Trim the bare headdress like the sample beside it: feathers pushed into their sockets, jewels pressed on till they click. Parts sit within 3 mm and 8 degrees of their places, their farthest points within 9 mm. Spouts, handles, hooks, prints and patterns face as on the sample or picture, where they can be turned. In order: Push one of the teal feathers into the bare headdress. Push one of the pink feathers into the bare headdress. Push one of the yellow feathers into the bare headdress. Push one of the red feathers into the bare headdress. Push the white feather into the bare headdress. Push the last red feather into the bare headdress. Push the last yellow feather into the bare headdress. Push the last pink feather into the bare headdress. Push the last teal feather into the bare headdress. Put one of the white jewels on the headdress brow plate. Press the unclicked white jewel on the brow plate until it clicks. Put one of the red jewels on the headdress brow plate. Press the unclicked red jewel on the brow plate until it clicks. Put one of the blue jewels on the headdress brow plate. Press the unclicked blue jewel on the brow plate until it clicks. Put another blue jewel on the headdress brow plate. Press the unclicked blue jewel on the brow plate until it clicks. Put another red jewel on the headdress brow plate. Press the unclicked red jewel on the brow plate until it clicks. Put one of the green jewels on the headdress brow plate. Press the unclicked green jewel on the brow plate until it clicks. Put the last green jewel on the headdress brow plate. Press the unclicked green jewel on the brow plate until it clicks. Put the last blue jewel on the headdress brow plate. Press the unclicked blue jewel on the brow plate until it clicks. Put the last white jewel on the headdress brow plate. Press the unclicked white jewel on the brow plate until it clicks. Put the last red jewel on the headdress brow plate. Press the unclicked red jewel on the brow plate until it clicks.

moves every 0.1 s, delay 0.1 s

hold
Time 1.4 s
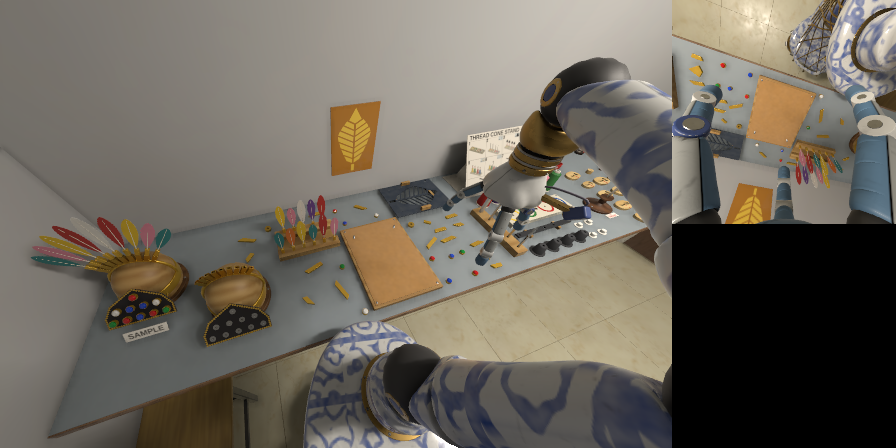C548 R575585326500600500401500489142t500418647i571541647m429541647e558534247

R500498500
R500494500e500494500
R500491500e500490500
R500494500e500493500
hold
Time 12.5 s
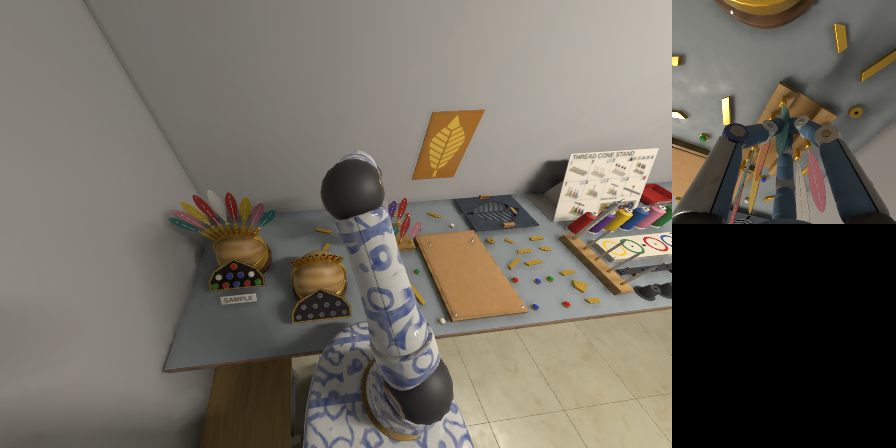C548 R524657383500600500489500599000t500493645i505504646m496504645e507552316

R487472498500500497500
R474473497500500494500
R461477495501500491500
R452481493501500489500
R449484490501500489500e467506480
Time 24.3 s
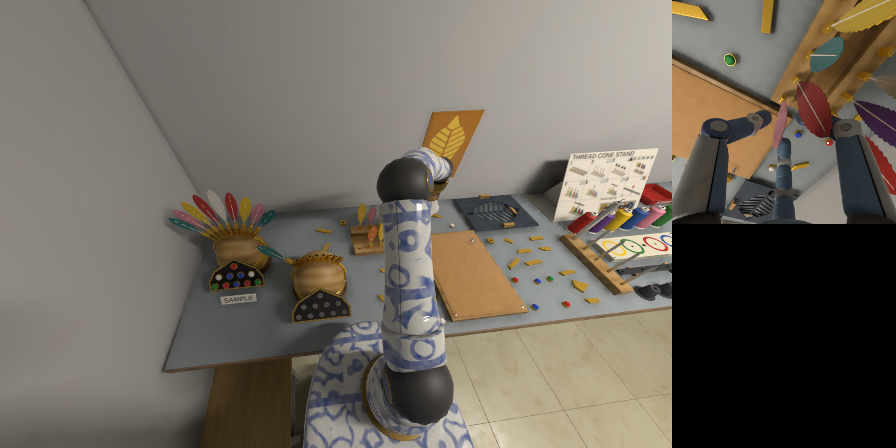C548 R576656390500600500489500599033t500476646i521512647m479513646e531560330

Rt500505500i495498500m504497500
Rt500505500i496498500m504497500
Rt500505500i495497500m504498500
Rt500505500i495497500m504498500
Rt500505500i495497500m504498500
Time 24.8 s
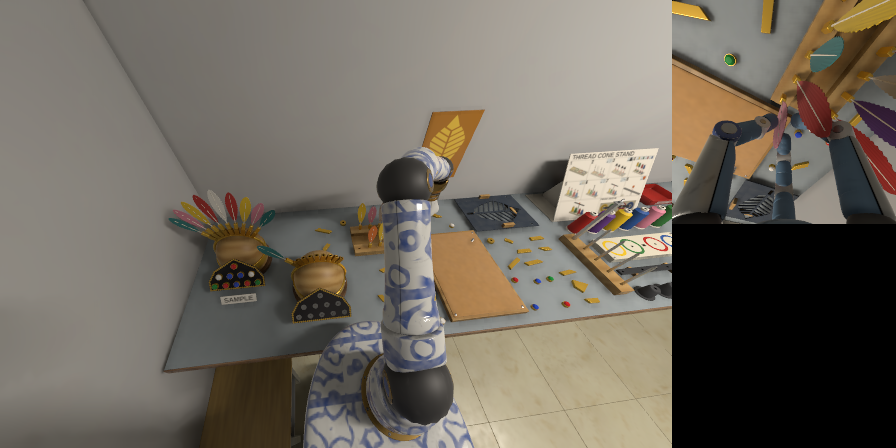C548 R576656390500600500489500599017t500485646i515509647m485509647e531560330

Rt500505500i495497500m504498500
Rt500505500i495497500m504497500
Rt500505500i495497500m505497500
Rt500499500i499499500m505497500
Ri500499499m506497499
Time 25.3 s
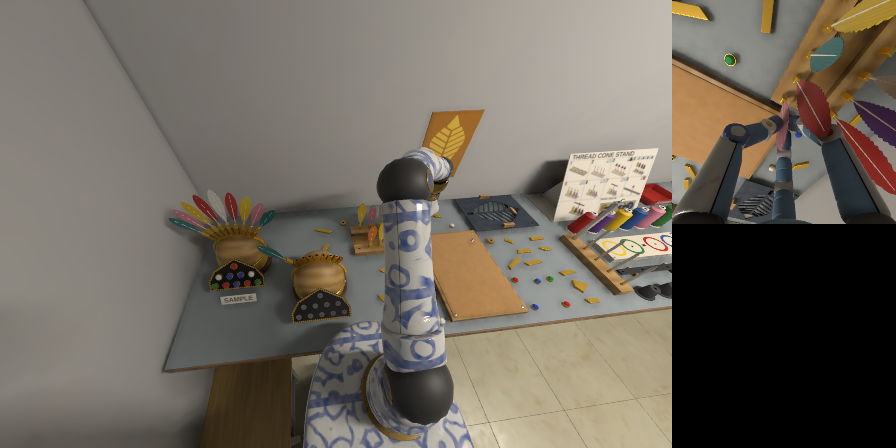C548 R576656390500600500489500599005t500491647i508506648m490506647e531560330

Rt500503499i497497499m502498499
Rt500521489i476486483m521487484
Rt500535475i461477460m536478461
Rt500542461i456474439m543474439
Rm542475441
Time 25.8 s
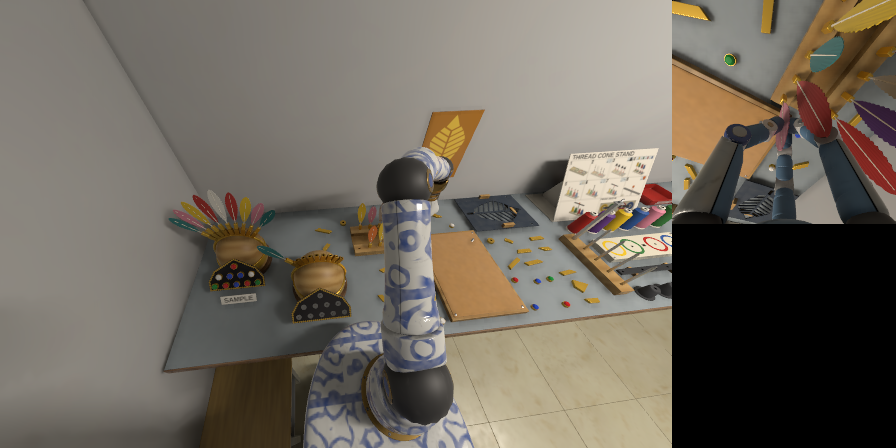C548 R576656390500600500489500599000t500492647i505504646m494504646e531560330

Rm542475442
Rt500539463
hold
hold
Rt500539464
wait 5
R500498500
R500496500
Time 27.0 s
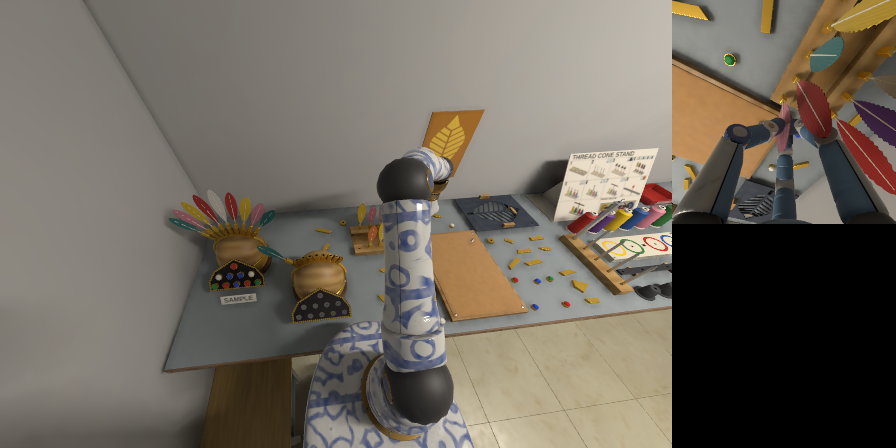C548 R576656390500600500489500599000t500494645i504505646m495505645e531560330

R500491499
R500483499
R500473497
R499464494
R498457489500500499500
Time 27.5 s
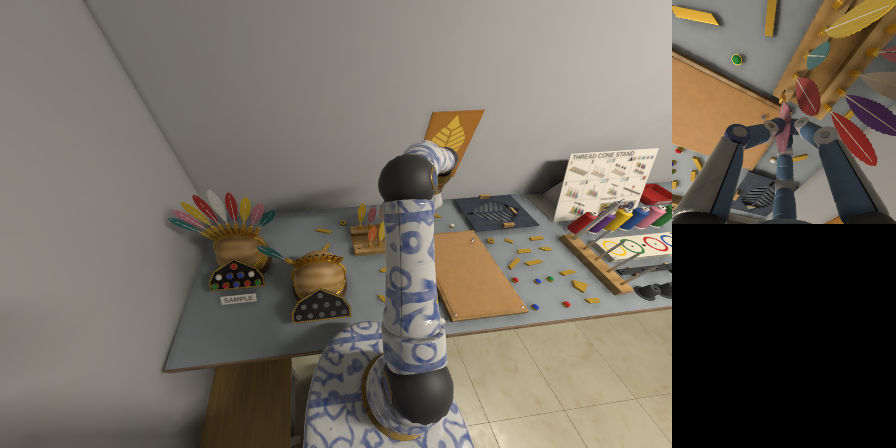C548 R576646389500600500489500599000t500494645i504505646m495505645e531557327

R496454483
R493454479e492477473
R491455477499500499500
R483461478499500497500
R471471479500500496500
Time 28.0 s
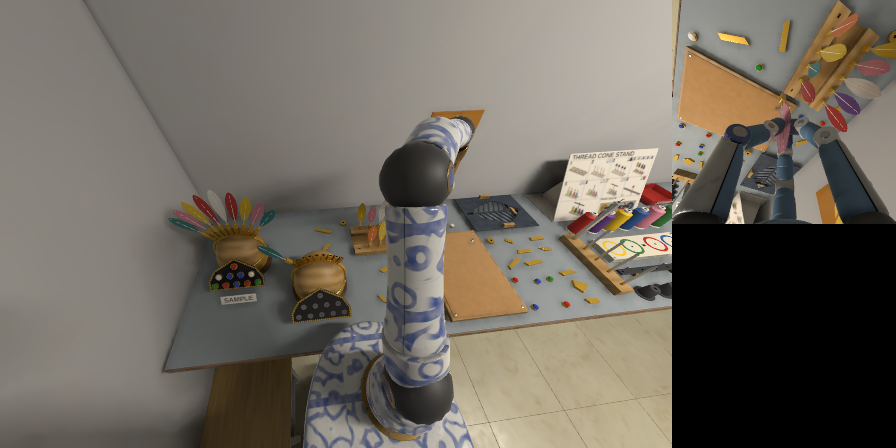C548 R572622378502600501489499599000t500494645i504505646m495505645e527544313

R460478480500500496500
R453484481500500495500
R450487483500500494500
R449487483500500494500
R449487482500500495500
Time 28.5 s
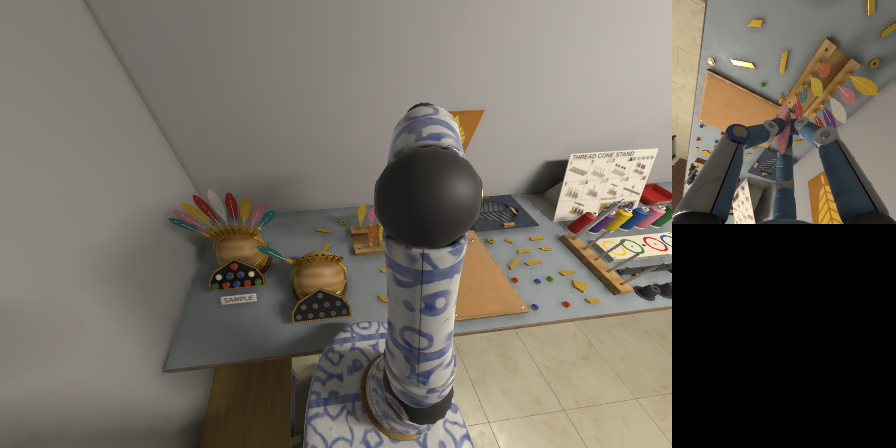C548 R549611368512599502489499599000t500494645i504505646m495505645e522534291

R450487482500500495500
R450487483500500495500
R449488483500500495500
R450488482500500495500
R450487482500500494500e489501493
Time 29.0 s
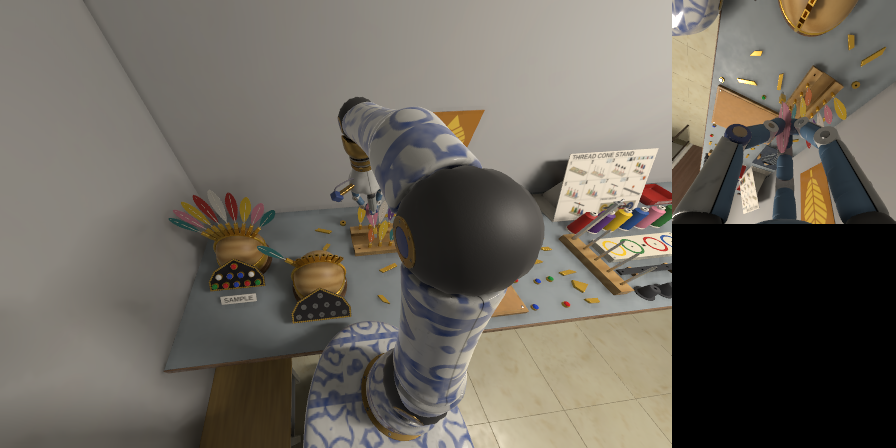C548 R521604358523597504489499599000t500494645i504505646m495505645e524530278

R450490484500500494500e481503496
R448495485500500495500e475504499
R448500488500501495500
R449506491501500494500
R447511493501500494500
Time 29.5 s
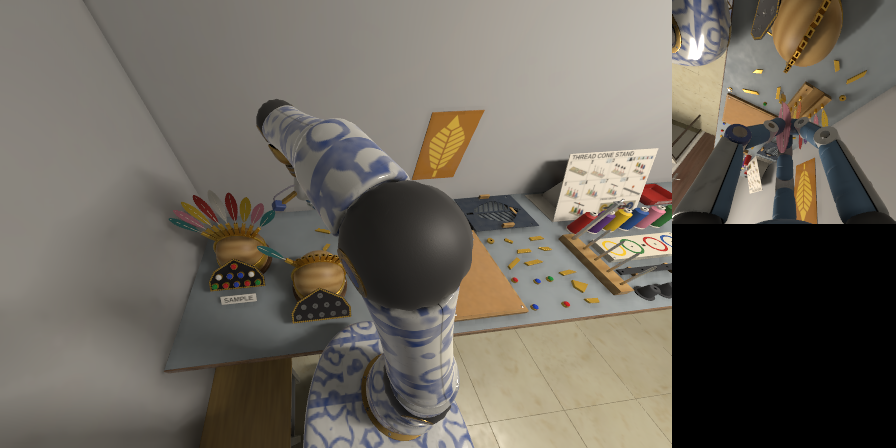C548 R493601350535594505489499599000t500494645i504505646m495505645e513532276

R447512493501500495500
R448512493500500495500
R448512493500500495500
R450512494501500495500
R456512494501500495500
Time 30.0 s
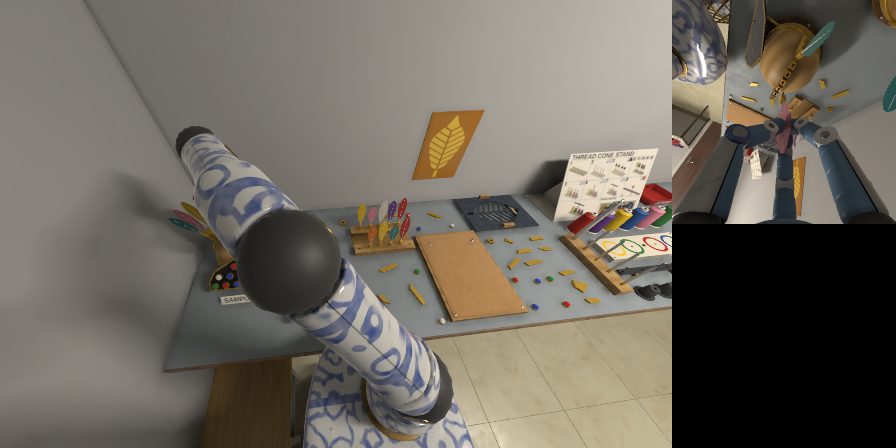C548 R464607346545589506489499599000t500494645i504505646m495505645e490543279

R467511495501500496500
R480508497
R492504499
R499501500500500500500
hold
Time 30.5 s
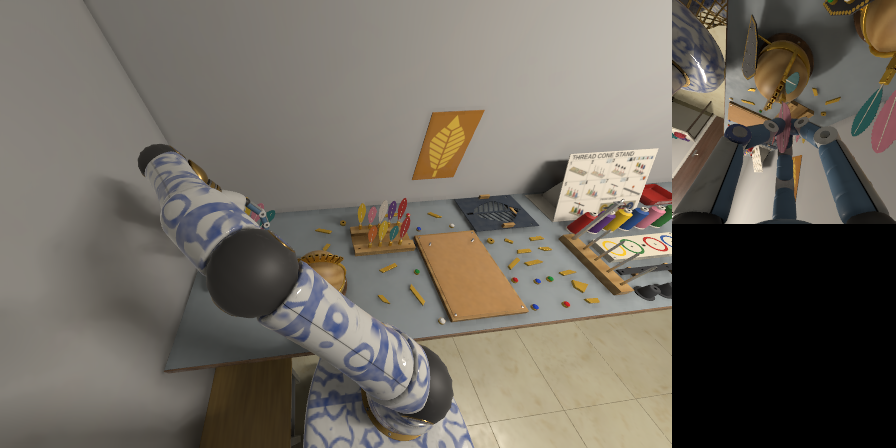C548 R451612344550587507489498599000t500494645i504505646m495505645e477553282

R500500500
hold
R501502500
R503505499e499500495
R505508498
R507511498
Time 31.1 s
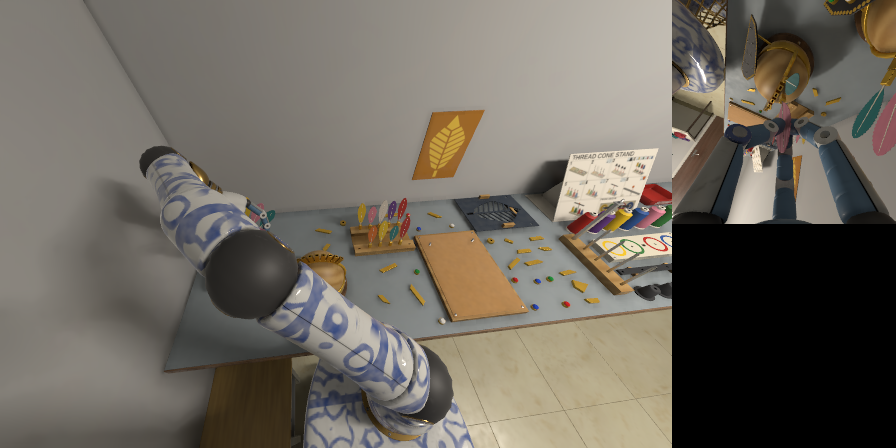C548 R452613344550586507489499599000t500494645i504505646m495505645e477553281

R507511499
R506509499
R504507500
R504507501
R504506501
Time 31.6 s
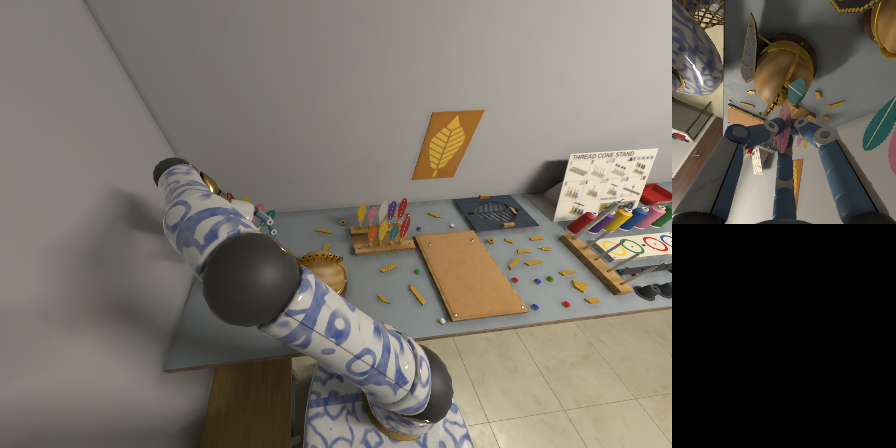C548 R455618343550586507489498599000t500494645i504505646m495505645e478552280

R504506500
R504505501
hold
hold
hold
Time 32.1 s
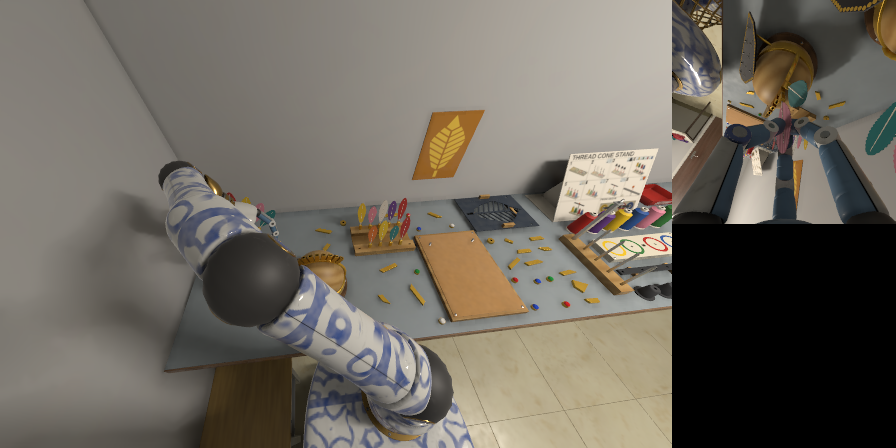C548 R456620344550587507489498599000t500494645i504505646m495505645e478551279

R503504500
R504505500
R505507501
R506509501
R506509500
R506509500
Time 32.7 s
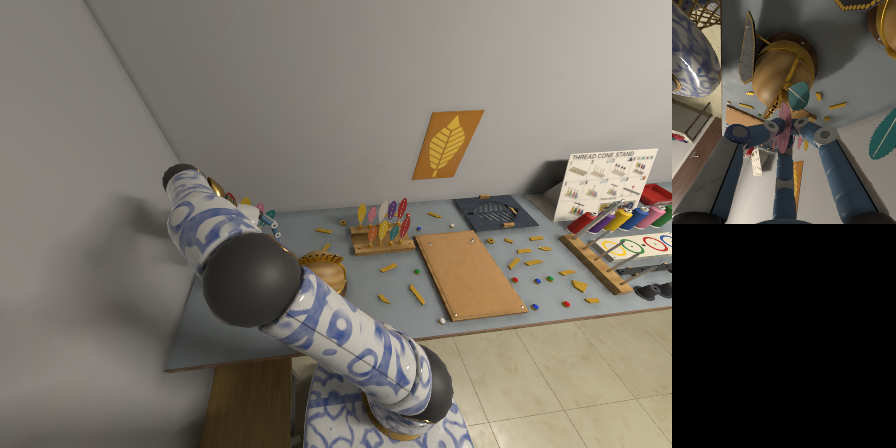C548 R457622344550587507489498599000t500494645i504505646m495505645e479551279

R506508501i458473441
R507508501m541474443
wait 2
R505507501t500522485i472482475m527483476
R505506501t500501500i499500500m501500500
R504504501t500499500i501500500m499500500
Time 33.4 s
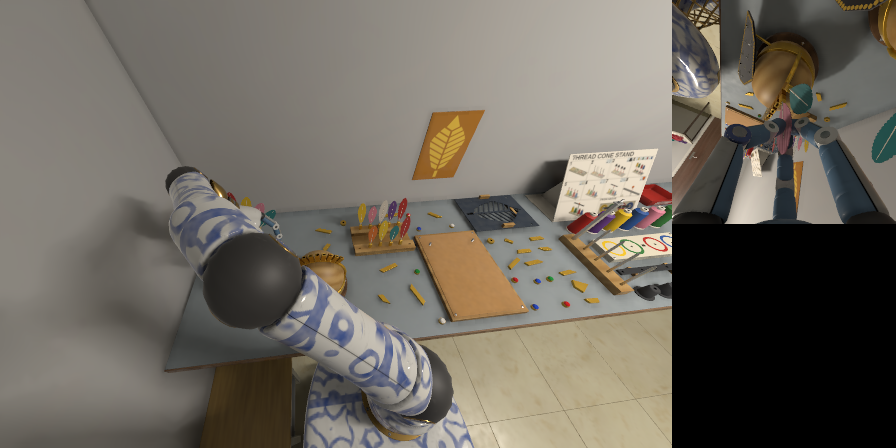C548 R458622344549587508489498599000t500494645i504505646m495505645e479551279

R502501501t500498500i501500500
R499496500t500499499i500499499m500500499
Rt500499499i501500499m499500499
R499497500t500491500i508503499m493503500
R497496500t500483500i514506499m488505500
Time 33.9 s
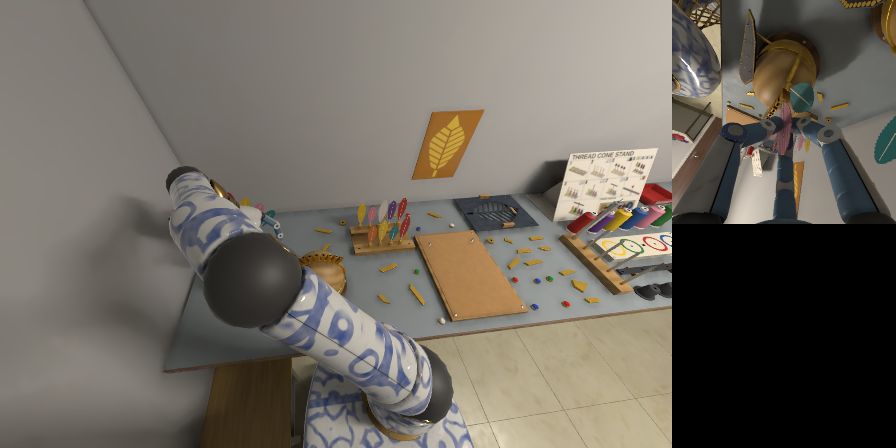C548 R458622343550586507489498599004t500490645i507507647m492507646e479551279

R493489499t500486501i514506500m488505501
R491481499t500493501i509504501
R492475502500500501500i504501501
R497473505
R513478512499500503500m499500500
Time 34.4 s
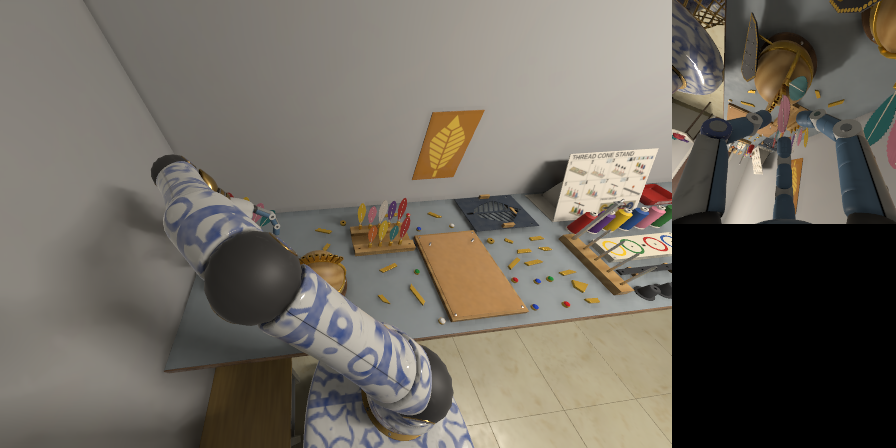C548 R454615344549587507489498599033t500475646i521513646m480512647e479551280

R530485518499500505500
R542492521499500505500
R547497522499500506500
R548502521500500507500e528483501
R551505520500500507500e527485501
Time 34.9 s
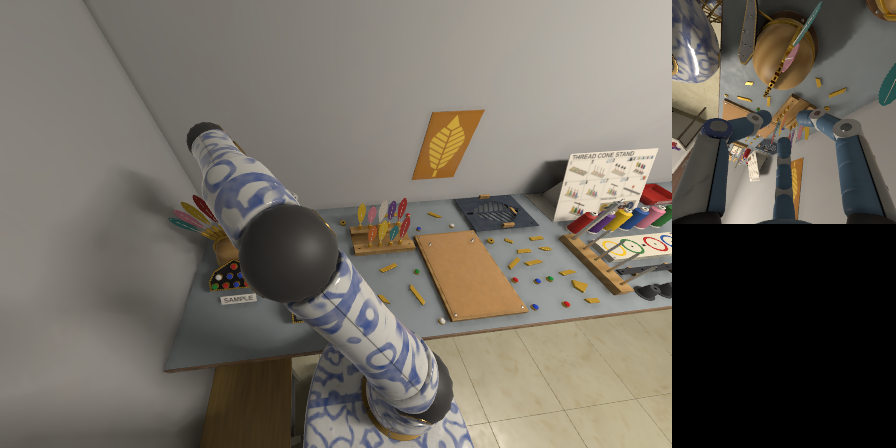C548 R470608353541591505489499599034t500475647i522513647m479512647e491543283

R551507518499500507500
R550509518499500507500
R548512519499500508500
R548515520499500508500
R547517522499500508500
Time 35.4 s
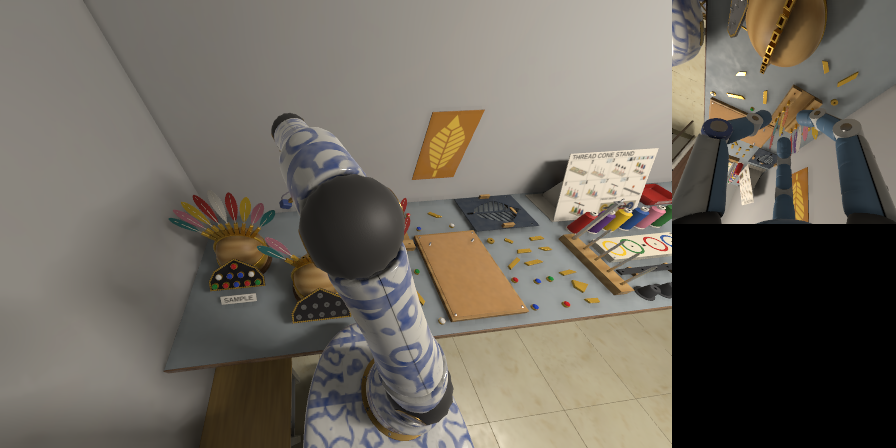C548 R498612363527596503489500599034t500475647i522513647m479512647e505537285

R545518523499500508500
R543519523500499507500
R543521524500499507500
R543523523499500507500
R542525522499500507500e508514532
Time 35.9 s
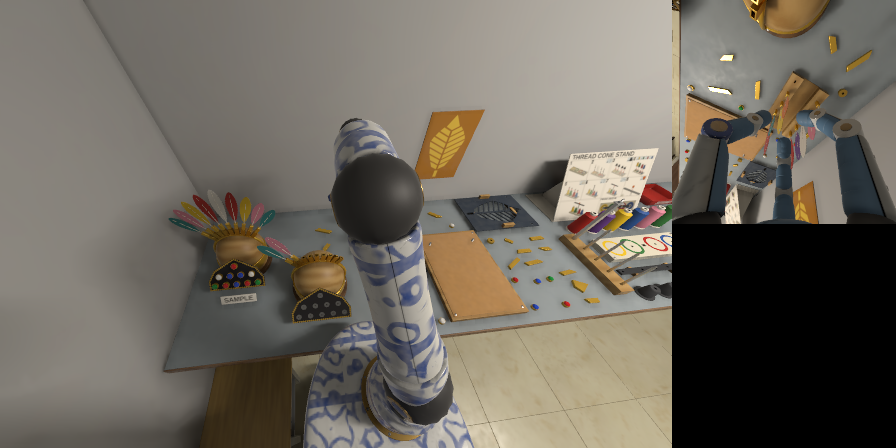C548 R522623376512599501489500599034t500475647i522513647m479512647e511539297

R540526520500500506500
R536525517500500506500
R526519511500500504500
R516512506501500502500
R507506503
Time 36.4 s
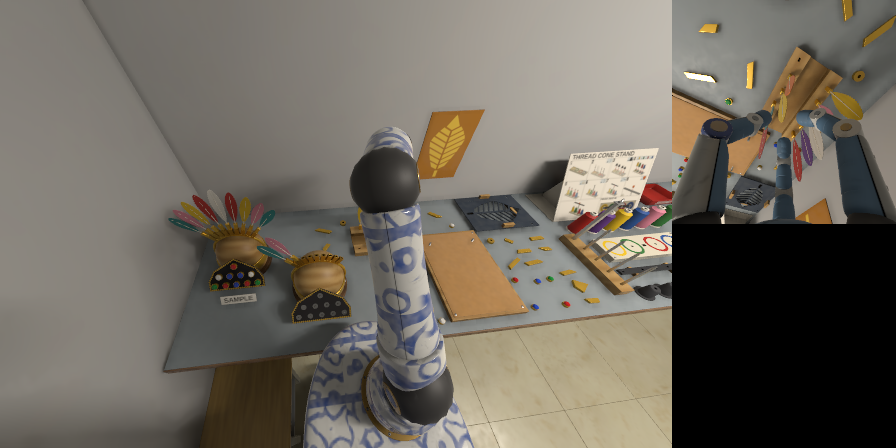C548 R542637386501600499489501599034t500475647i522513647m479512647e517546313

hold
hold
hold
hold
hold
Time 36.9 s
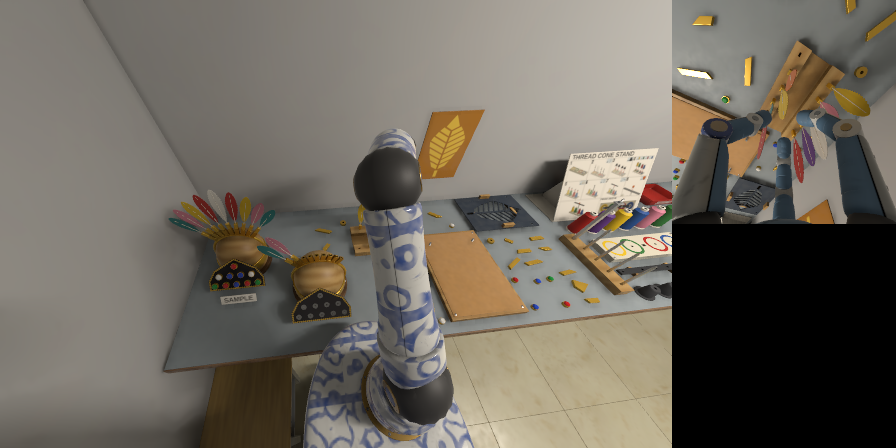C548 R544638387500600500489500599034t500475647i522513647m479512647e519547314

R501506499
R502513499
R502520499
R502526499
R501526498
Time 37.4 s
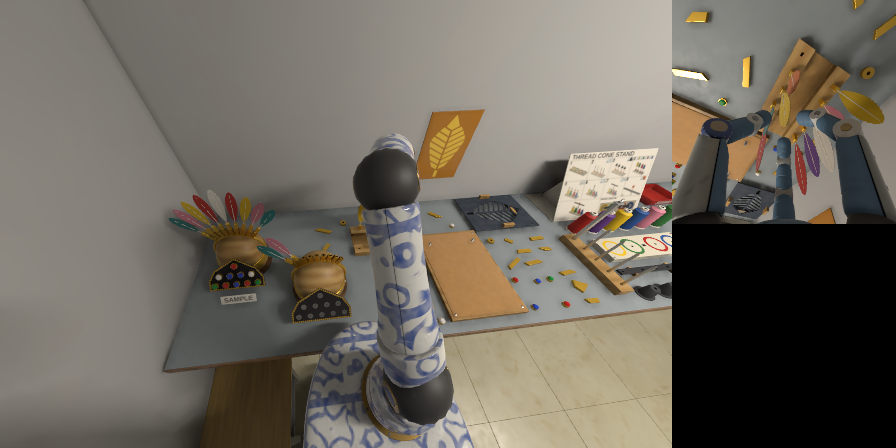C548 R544645386500600500489500599034t500475647i522513647m479512647e519548316

R501521498
R500514498
R500508499
hold
hold
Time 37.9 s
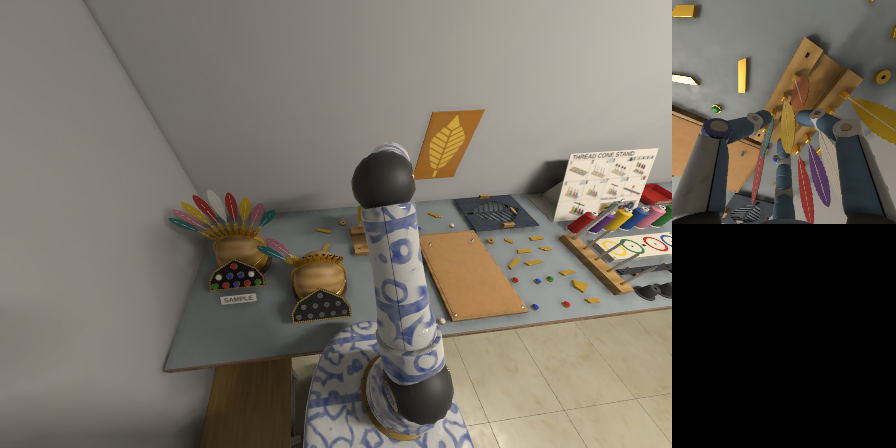C548 R545654386500600500489500599034t500475647i522513647m479512647e519551319

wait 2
R500500500t500503500i498498500m503498500
Rt500505500i496497500m505497500
Rt500505500i495497500
Rt500505500i495498500m505497500
Rt500505500i495498500m505497500
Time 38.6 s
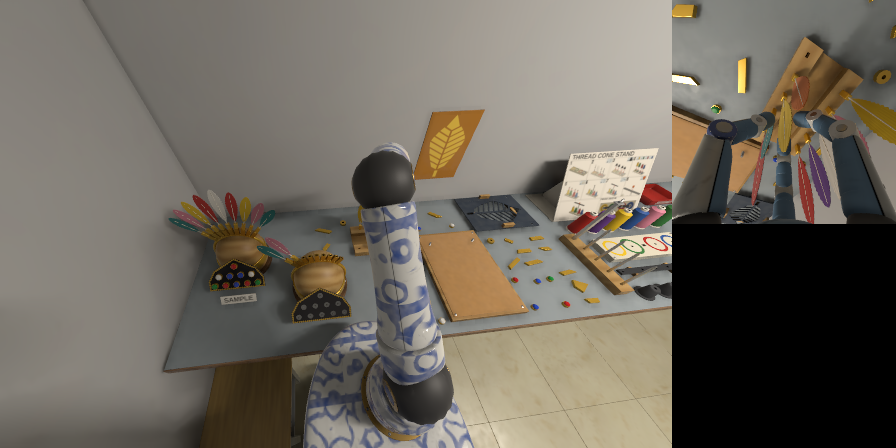C548 R545654386500600500489500599024t500480647i518510647m483510647e518551319

Rt500505500i495497500m505497500
Rt500505500i495497500m505497500
Rt500505500i495497500m505497500
Rt500505500i495497500m505497500
Rt500505500i495497500m505497500
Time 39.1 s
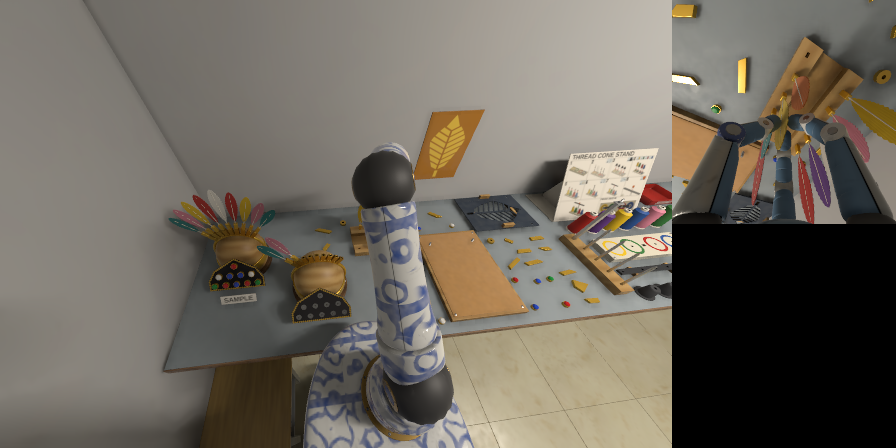C548 R545654386500600500489500599008t500488647i511506647m490506647e518551319

Rt500503500i495497499m506497499
Rt500500499i494496499m501499499
Rt500518489i479487484m521487483
Rt500533475i464478462m537478461
Rt500541462i458475439m544475439
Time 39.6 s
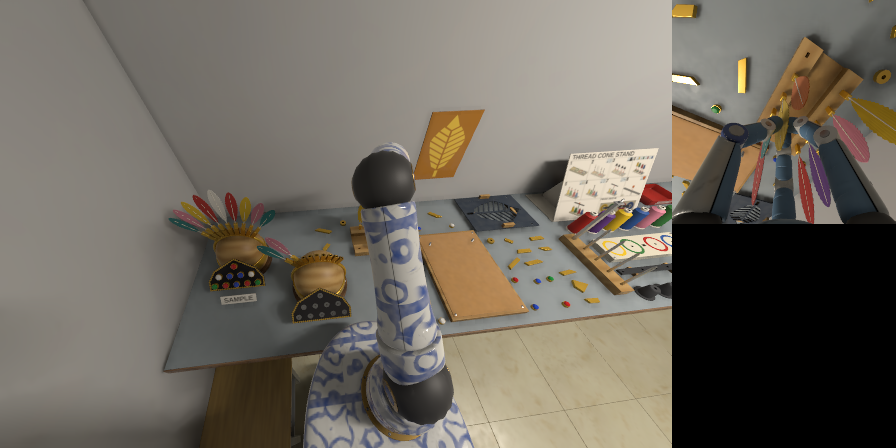C548 R545654386500600500489500599000t500491646i505503646m494503646e518551319

Rt500539464i459476442m543475441
hold
Rm542475442
Rt500538466
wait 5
R500499500
R500497500
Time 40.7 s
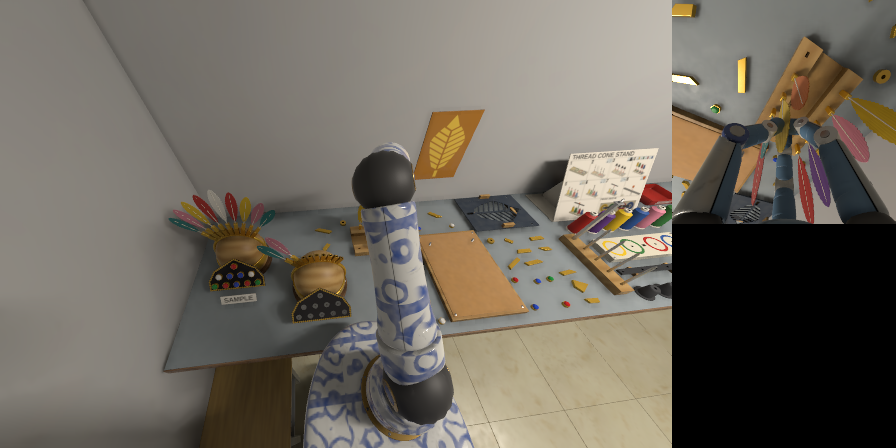C548 R545654386500600501489499599000t500493645i504504645m495504645e518551319

R500494500
R500487499
R500480498
R500474491
R500471482e499483478
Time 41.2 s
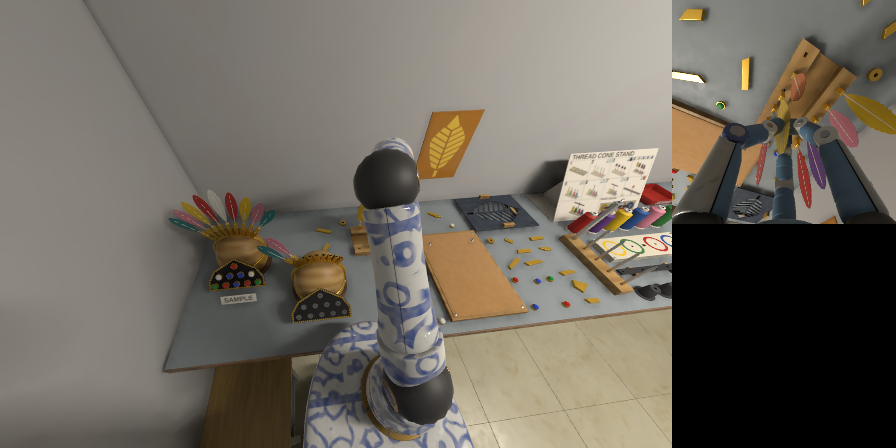C548 R545647385500600501489499599000t500493645i504504645m495503645e519549317

R500474469
R499478458
R497481453499500499500
R491482455499500498500
R479482463499500497500
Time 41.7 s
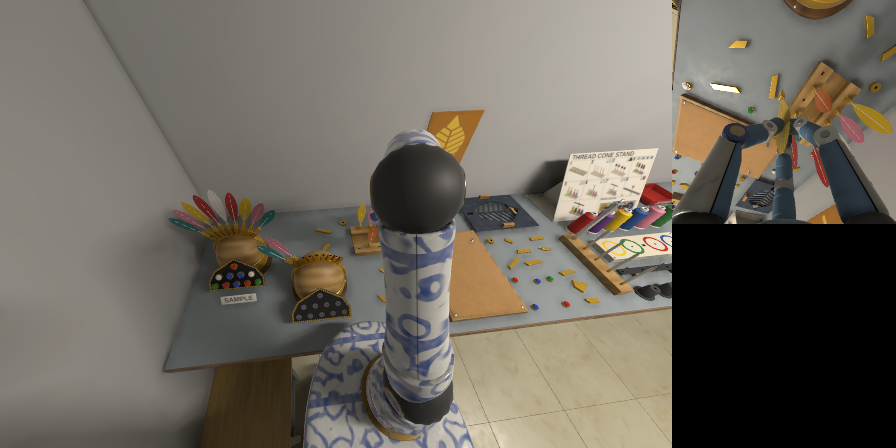C548 R544634365501600501489499599000t500493645i504504645m495503645e521536297

R467480470500500496500
R459479475500501495500
R456479477500501495500
R454479478500500495500
R453479479500500495500
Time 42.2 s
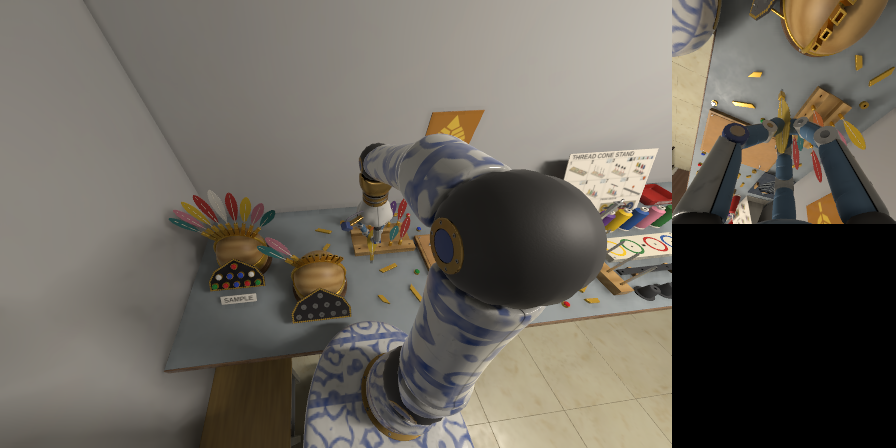C548 R524623349510599502489499599000t500493645i504504645m495503645e531529275

R453479479500500495500
R453480479500500495500
R454481484500500496500
R453482489500500496500
R451485497500500495500
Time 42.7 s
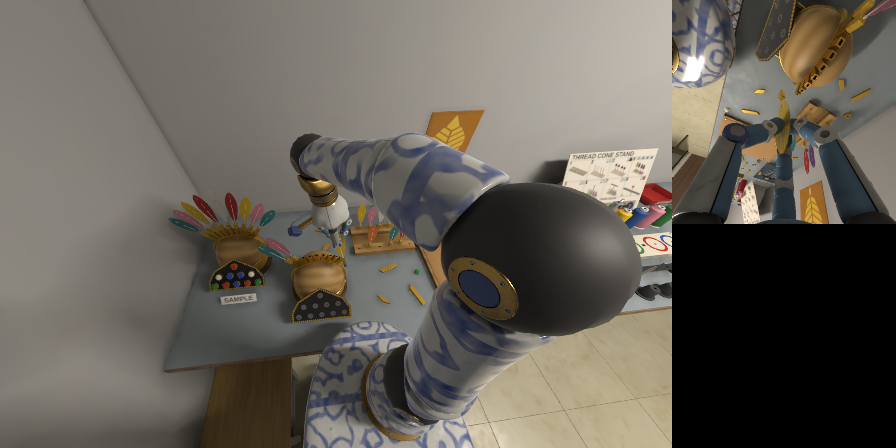C548 R499611339520598504489498599000t500493645i504504645m495503645e531529271

R448487505500500495500
R447488510500500495500e451512515
R449490512501500495500
R454492511501500495500
R460494510501500496500
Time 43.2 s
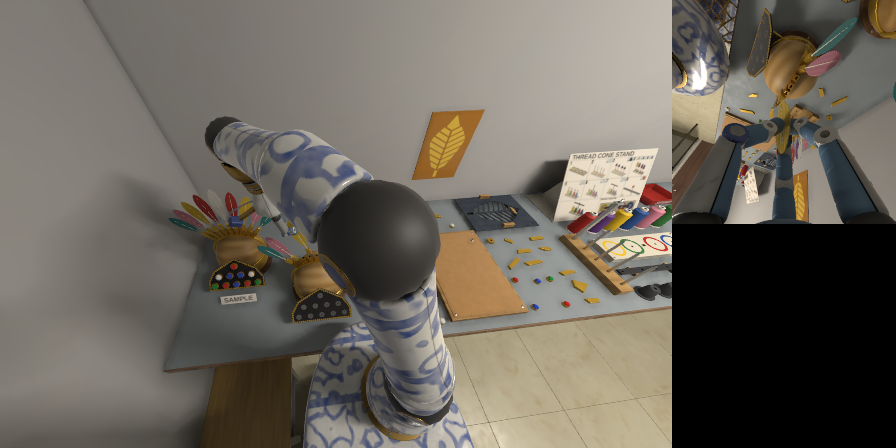C548 R471604343530595504489499599000t500493645i504504645m495503645e508534278

R473497507501500497500
R486500505
hold
R499500501
hold
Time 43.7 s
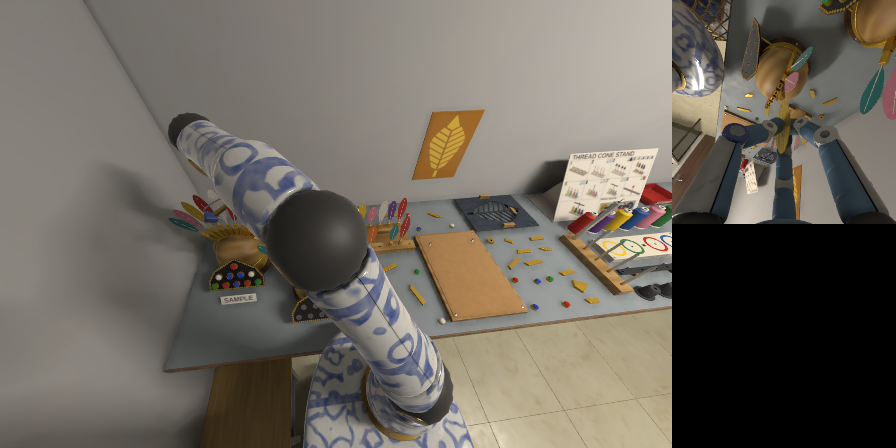C548 R461603345534594505489498599000t500493645i504504645m495503645e496540283

hold
R502504499500499500500
R504508497501499499500
R504511496501499499500
R504513497501498499500
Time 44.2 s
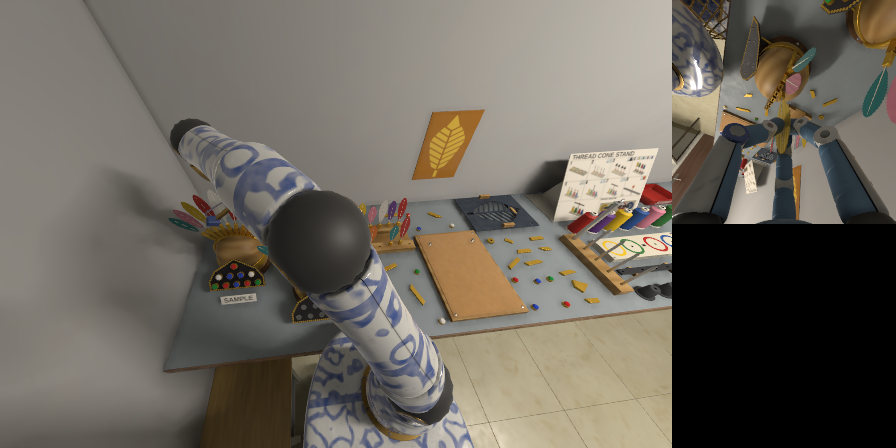C548 R462606344535594506488498599000t500493645i504504645m495503645e496540283

R504511498
R504509499
R503508500
R503507500
R502506500
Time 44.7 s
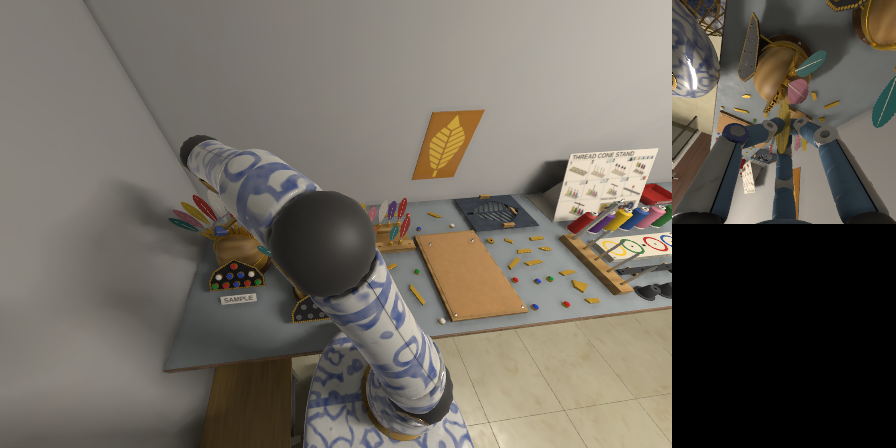C548 R463612344535593507487497599000t500493645i504504645m495503645e497539281

R502504500
R502503501
hold
hold
R501504500
R502505500
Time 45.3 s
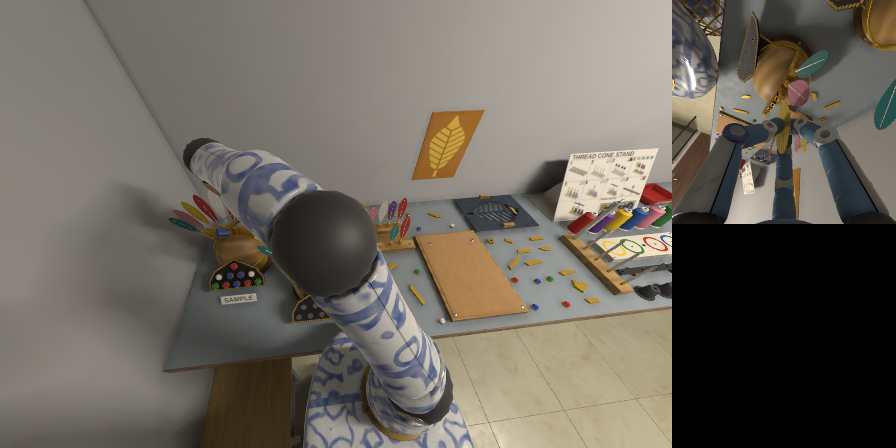C548 R464612344535593508487497599000t500493645i504504645m495503645e498539282

R503507500
R504509501
R504510501
R504510501
R503508501
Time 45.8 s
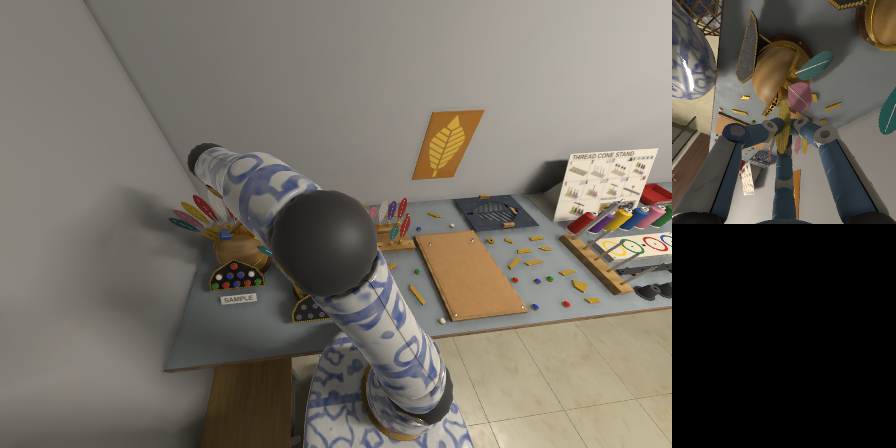C548 R465615344535593508487497599000t500493645i504504645m495503645e498539282

R503507501i460475443
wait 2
R503506501t500522485i474484476m528484476
R502505501t500501500i499500500m501500500
R502503501t500499500i501500500m499500500
R501502501t500498500m499500500
